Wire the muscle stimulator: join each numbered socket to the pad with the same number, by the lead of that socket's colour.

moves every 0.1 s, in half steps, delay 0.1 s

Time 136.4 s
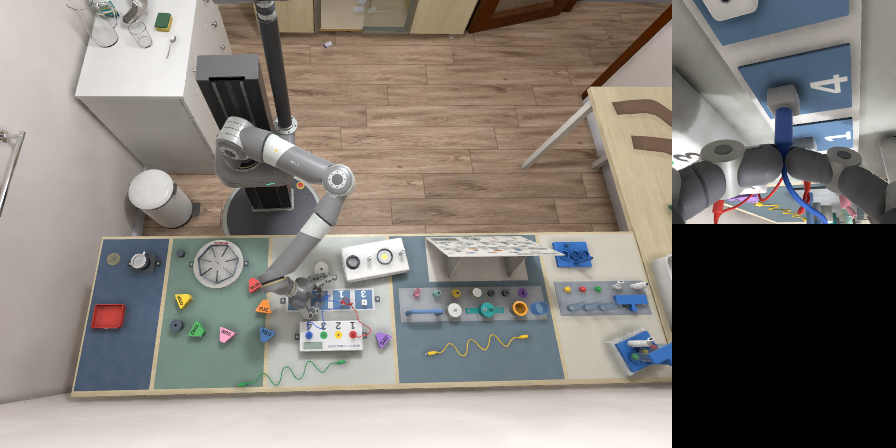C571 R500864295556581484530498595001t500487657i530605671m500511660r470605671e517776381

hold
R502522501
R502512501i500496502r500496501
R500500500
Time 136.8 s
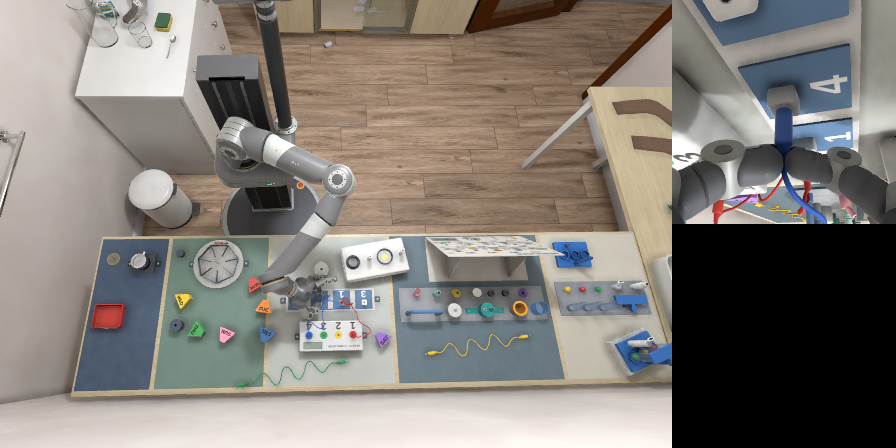C571 R500864295556582485530497595000t500487657i530599675m500511660r470598675e517775381

R500498500i500496501r500496501
hold
hold
hold
hold
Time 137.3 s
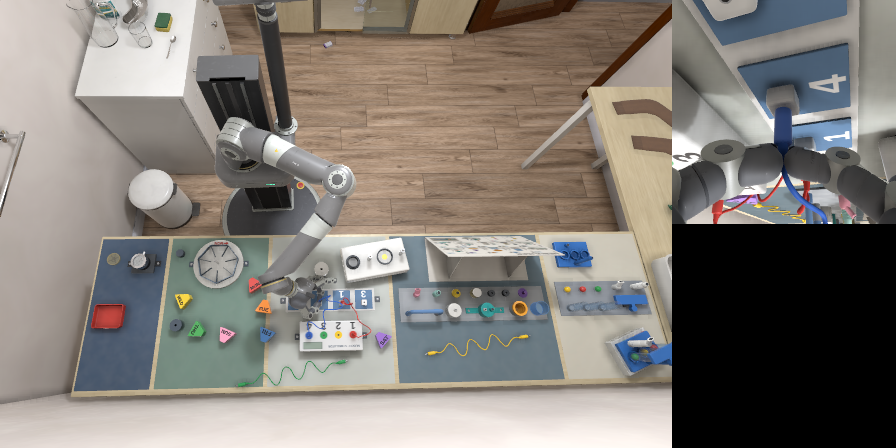C571 R500864295556582485530497595000t500487658i530595676m500510660r470594676e517775381

Rt500516489i500503499m500474481r500503499
Rt500505495i500514493m500488491r500515493
Rt500493499i500519490m500506498r500524486
Rt500488502i500522486m500512500r500520487
Rt500488502i500517487m500515501r500515489
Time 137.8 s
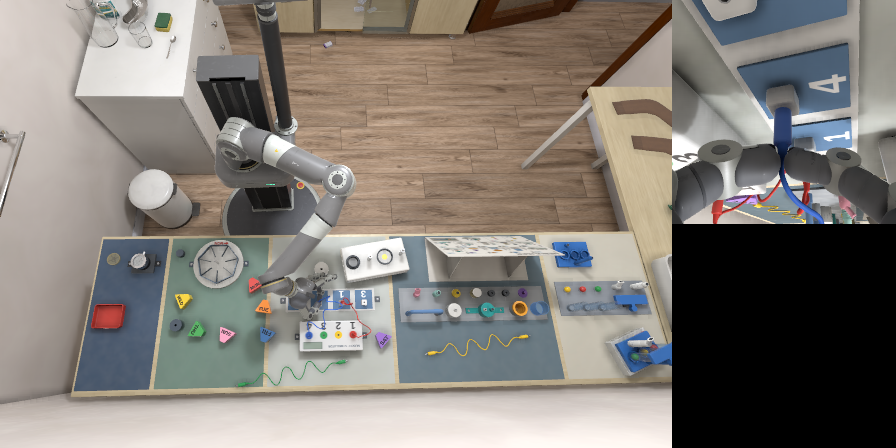C571 R500864295556582485530497595010t500482657i530614666m500514659r470615665e517775381

Rt500492501i500511491m500509502r500509493
Rt500497499r500506495
Rt500500499
R494488501m500499500e502496504
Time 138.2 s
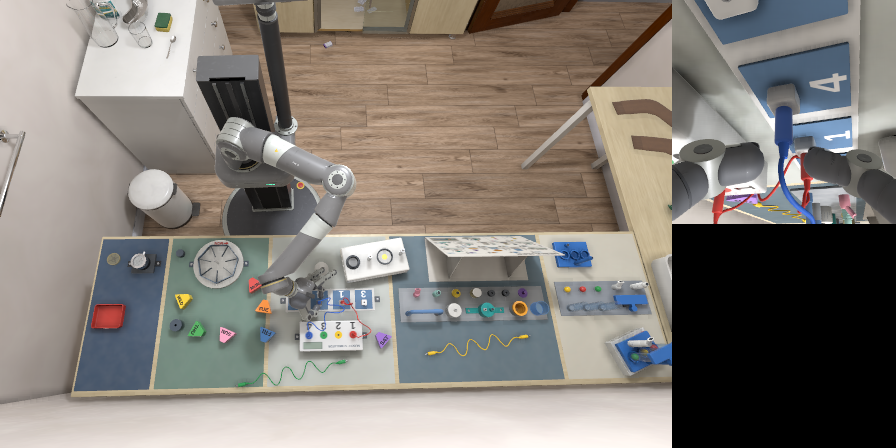C571 R500864295556582485530497595025t500475658i530625657m500523660r470624657e517775381

R483464503e497478498
R473444500500494500500e491454489
R467434494500486500500e477440470
R466438486502476501500e463436452
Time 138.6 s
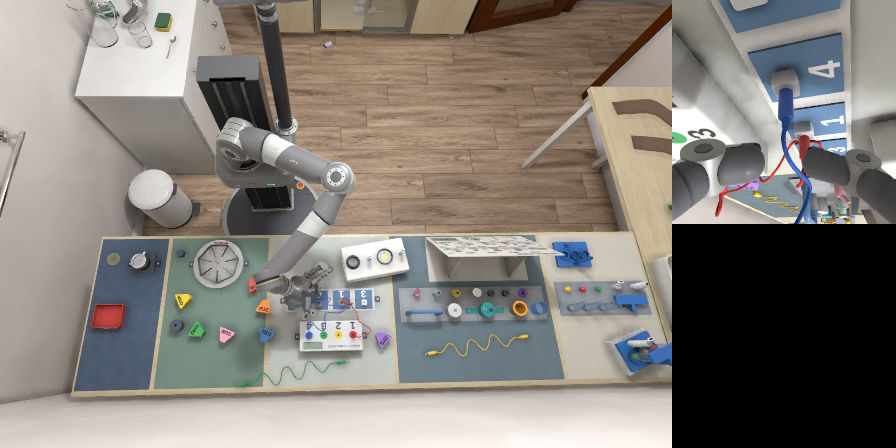C571 R494851295556582489523498597024t500475658i530625657m500522660r470625657e514766378

R464440475502468501500e447434436
R464450465500462500500e437442429
R465462456500460500500e431458425
R468476448500462500500
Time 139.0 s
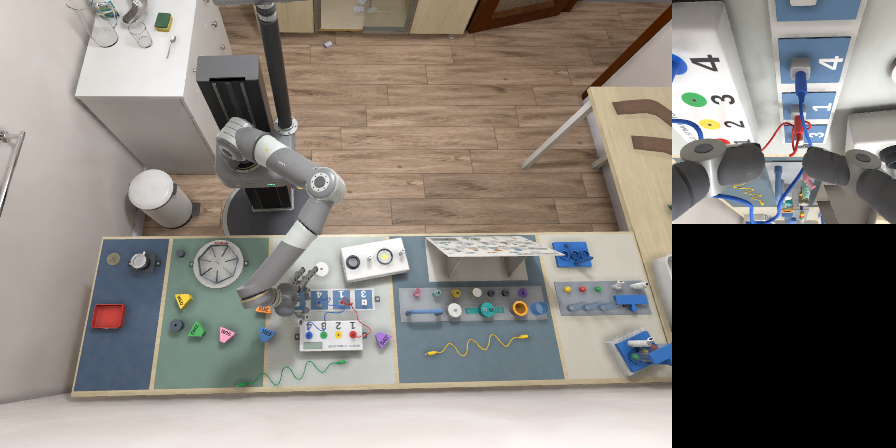C571 R488842289557582503499498600024t500475658i530625657m500522660r470625657e502754364

R472486446501462498500
R476496447500462500500
R479500446500462500500
R483504451498462503500
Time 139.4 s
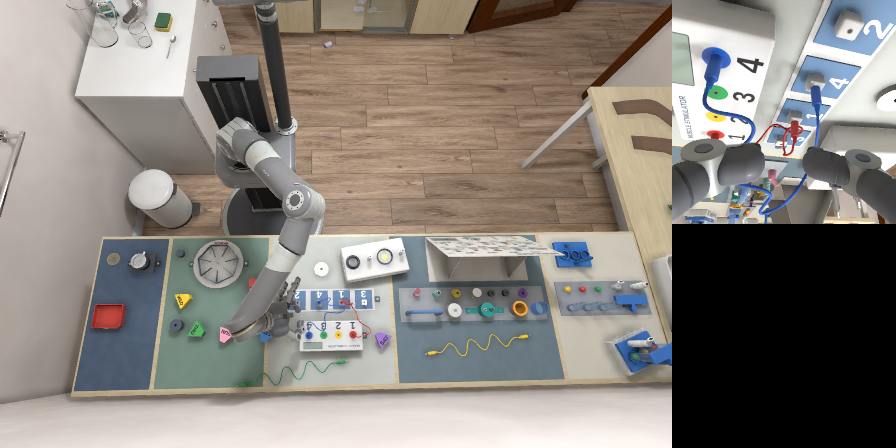C571 R482841277554582520469497595024t500475658i530625657m500522660r470625657e485754349

R483504454496464509500
R485504458494466513500
R487504459490468515500
R489506460489468516500
